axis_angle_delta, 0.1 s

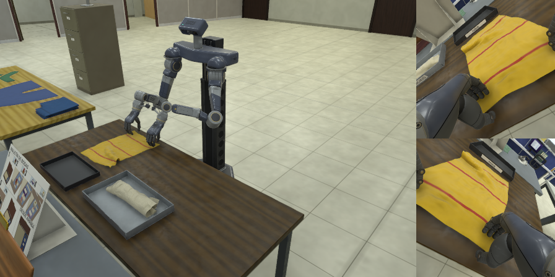R 536 -108 17, -8 7 -99, 100 -2 -8, 40, tips 15 19 124, 21 74 125, 4 73 125, -12 75 122, -27 77 109. L 541 101 17, -8 -7 -99, -100 2 8, 39, tips 15 -20 124, 21 -74 126, 4 -73 125, -12 -75 121, -27 -77 110. Base. Camera 1583 1559 990, -64 -61 -48, -68 73 -1

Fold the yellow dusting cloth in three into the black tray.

right position: -0.5 -0.1 -0.3; rotation: -0.02 0.71 -0.71 0.4; gripper: 4.2; thumb: 0.0 0.0 0.0; index: 0.0 0.0 0.0; middle: 0.0 0.5 0.2; ring: 0.0 0.0 0.0; little: 0.0 0.0 0.0
left position: -0.5 0.0 -0.4; rotation: -0.02 0.99 0.17 0.3; gripper: 4.2; thumb: 0.0 0.0 0.0; index: 0.1 0.0 0.0; middle: 0.0 -0.6 0.2; ring: 0.0 0.0 0.0; little: 0.0 0.0 0.0
